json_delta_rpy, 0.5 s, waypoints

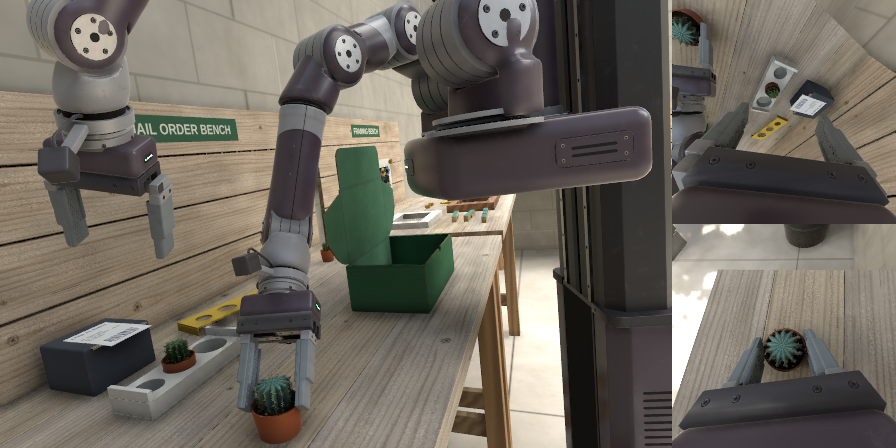R 328 285 42, -1 68 -74, 100 1 -1, 56. L 487 276 245, 27 -35 -90, 96 10 26, 94. Base. Camera 151 720 301, 18 -97 -15, -98 -16 -13

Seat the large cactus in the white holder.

{"right": {"position": {"x": 5.2, "y": -10.0, "z": 37.2}, "rotation": {"roll": 0.6, "pitch": -0.3, "yaw": -0.3}, "grip": 0.57}, "left": {"position": {"x": -0.2, "y": -0.2, "z": 0.2}, "rotation": {"roll": 0.1, "pitch": 0.0, "yaw": 0.0}}, "base": {"forward": -0.5, "left": -0.4, "turn_left": 0.0}}
